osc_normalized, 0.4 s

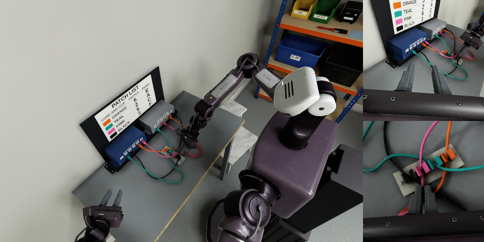R 480 30 25, 21 46 -86, 91 -41 0, 4. L 483 414 231, 52 -76 -38, -82 -57 0, 31. Base. Camera 83 458 965, 43 -49 -76, -79 -61 -6

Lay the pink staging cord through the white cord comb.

[-0.014, 0.001, -0.004, 0.001, 0.000, -0.079, 1.00, 0.000, 0.000, 0.000, 0.000, 0.000, 0.000, 0.45, 0.000, 0.000, 0.000]
